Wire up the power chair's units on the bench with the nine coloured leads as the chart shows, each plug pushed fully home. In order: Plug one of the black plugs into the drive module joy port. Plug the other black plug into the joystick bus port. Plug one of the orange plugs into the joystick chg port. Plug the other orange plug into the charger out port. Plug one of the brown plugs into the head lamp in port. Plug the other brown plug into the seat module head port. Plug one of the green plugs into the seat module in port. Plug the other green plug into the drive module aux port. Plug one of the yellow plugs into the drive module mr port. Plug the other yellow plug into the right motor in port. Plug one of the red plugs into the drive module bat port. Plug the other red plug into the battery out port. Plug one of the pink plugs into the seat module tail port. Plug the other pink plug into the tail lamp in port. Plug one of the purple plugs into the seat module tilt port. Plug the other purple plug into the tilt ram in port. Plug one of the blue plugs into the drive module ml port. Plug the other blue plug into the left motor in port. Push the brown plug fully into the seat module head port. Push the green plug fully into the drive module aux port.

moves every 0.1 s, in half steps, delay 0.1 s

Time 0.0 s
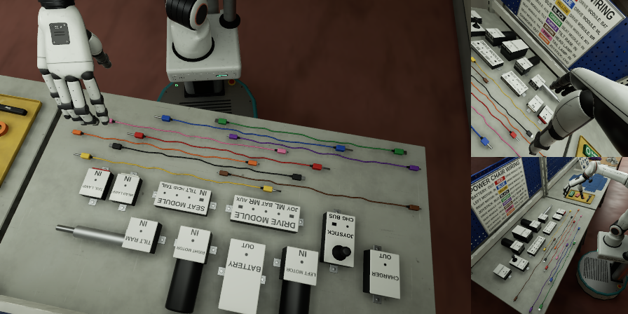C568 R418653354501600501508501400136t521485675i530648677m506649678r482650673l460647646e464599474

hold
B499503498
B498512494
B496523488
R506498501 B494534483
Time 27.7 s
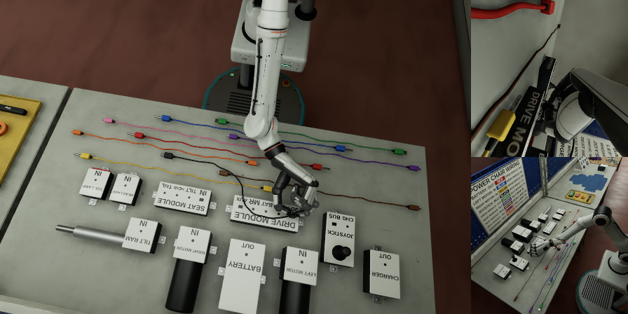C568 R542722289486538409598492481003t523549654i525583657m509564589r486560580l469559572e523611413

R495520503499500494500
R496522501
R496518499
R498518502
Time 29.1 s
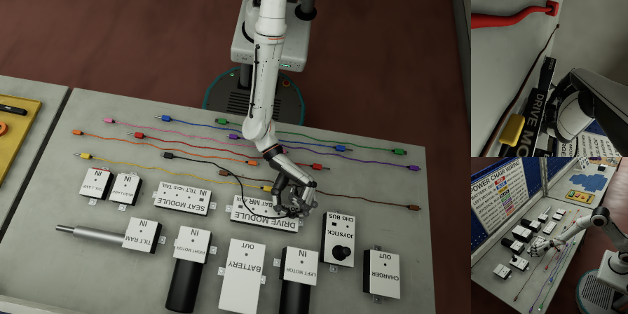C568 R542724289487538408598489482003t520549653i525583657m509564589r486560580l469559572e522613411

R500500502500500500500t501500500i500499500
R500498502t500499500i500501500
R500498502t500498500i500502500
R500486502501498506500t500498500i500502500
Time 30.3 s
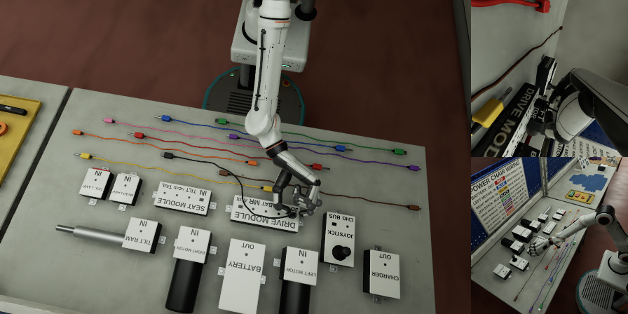C568 R542717289485539409599501484009t524545654i525589657m509561601r486558588l469556579e524607417

Rm500501503r500500503l500500502
Rt500505500i500495500m500501503r500499506l500500505
hold
Rl501500503
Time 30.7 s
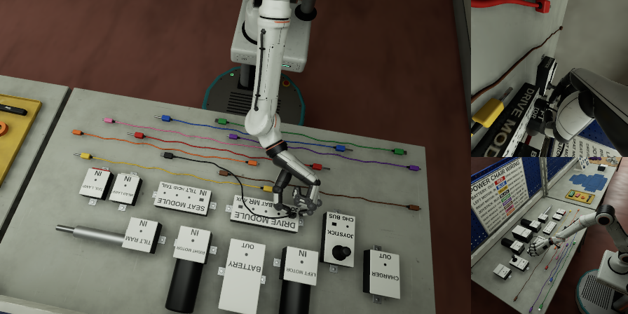C568 R542717289485539409599501484004t524548654i525586657m509562605r486557593l469555584e524607417

Rt500502500i500495500
Rt500502500i500495500
Ri501495500
Rt501503500i501495500
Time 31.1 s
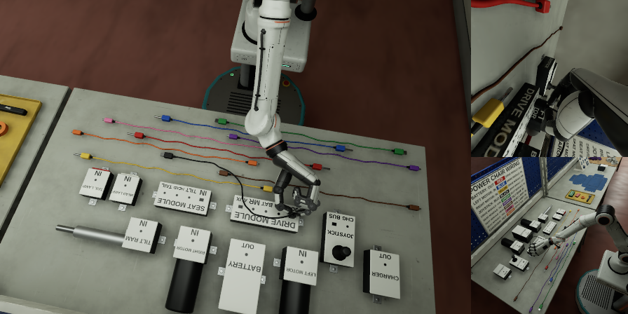C568 R542717289485539409599501484000t524551655i526581657m509562605r486557594l470556585e524607417

Rt501504500i501495500
Rt500504500i500495500
Rt500504500i500495499
Rt500504500i500499499
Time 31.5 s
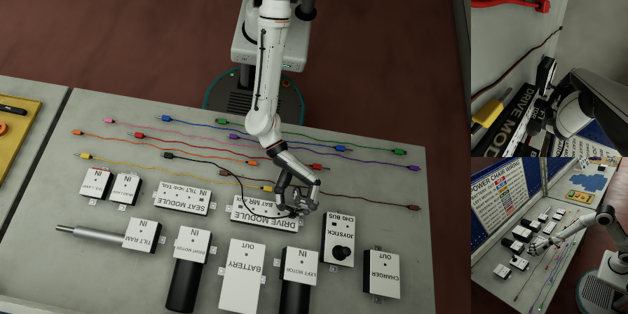C568 R542717289485539409599501484000t524555655i526577658m509562605r486557594l470556585e524607417

Rt500502499i501496498
Rt500503498i501494497m500500498r500500498l500500498
Rm500500496r500501496l500500497
Rl500501497
Rm500500497r500501497l501501497
Rt501504498m500500498r500500498
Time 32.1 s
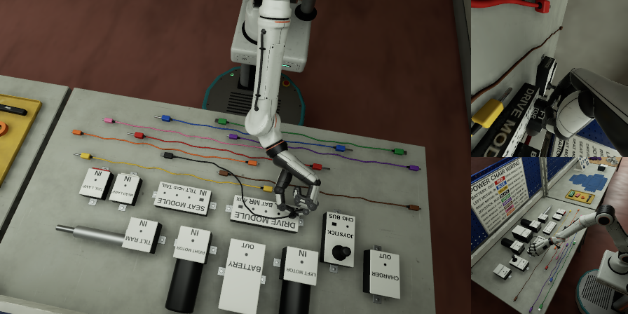C568 R542717289485539409599501484000t524555655i526576657m509562601r486558590l469556581e524607417

Ri501494497m500500498r500500498
R498500502t501505498m500500498r500500498l500500499
R498504502498500498500t501506497i502493496m500500498l500500499
R497508503499500494500i502492496m500500498r500501498l500500499
R497512503499500494500t501507497m500500498l501500499
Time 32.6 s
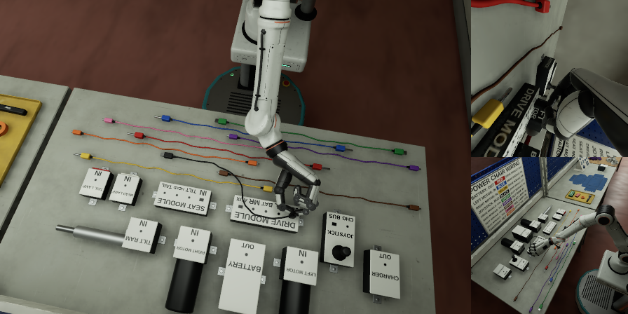C568 R542717289485538409599499484000t524555655i527576657m510562599r486558588l469557579e523608417

R497516503499500496500t501508496i501491495r500501498l501501498
R497520503501500496500m500500498
R497522503
R497524503t502509496i502489495m499500498r499500498l500500499
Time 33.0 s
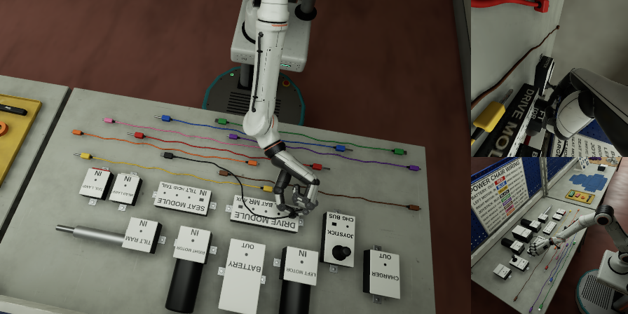C568 R542717289487538408599496484000t524555654i526576657m510562596r486559586l470558577e523609416

hold
Rt502510495i502488494m500500498r499501498l500500499
hold
Rt502511494i502487493m500501498l501501499
hold
R499518504t502510495i502489494m499500500
R499504504t502500498i501499497m500500503r500499503l501498503
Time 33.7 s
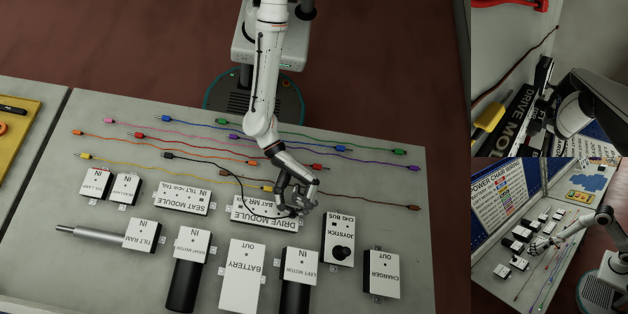C568 R542717289487538409599496484000t524555654i526576657m509563593r485560583l469559576e523609416

R499496504t501490501i499511499m500496507r500501505l501499504
Rt500486502i498515499m500497507r500498508l500499503
Rt501485503i498515501m500497506r500498507l501497505
Rt500492500i499507501m500500503l501498504
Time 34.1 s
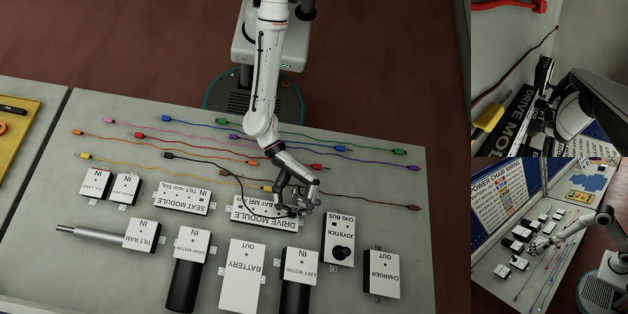C568 R542717289486539409599496484011t524543656i525590656m509559601r486557591l469556580e523608417

Rt500498499i500501501m500502505
Rt500501499i500499500m500503504r500500501l500501502
R499488506498500500500
R499474512
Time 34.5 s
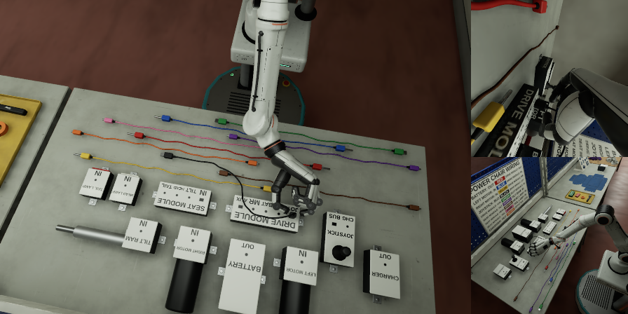C568 R542717290487539409599496484014t524541655i525592657m509562605r486557594l470555584e523608417

R499458522496500499500
R495448532496500501500
R484448536498508500500
R469454538504520499500
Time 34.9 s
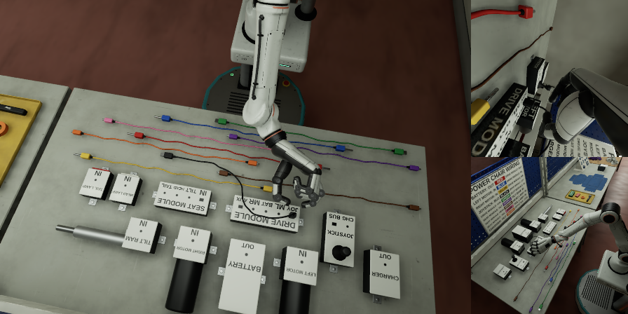C568 R540706296484536408598495481014t525541655i525592656m509562606r486557594l469556584e523601426

R457468540513528499500
R447482538517532497500
R442494535519530496500
R442502533522526494500
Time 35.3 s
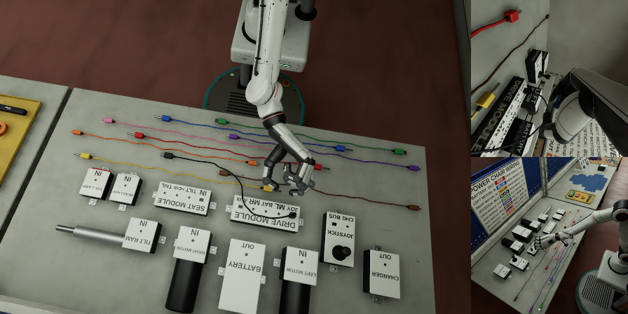C568 R529703304467547418592496461014t525541655i525592656m509562606r486557594l469556584e525594439

R442504531524522493500
R442508533528520494500
R442508531529520496500
R445510529527520498500
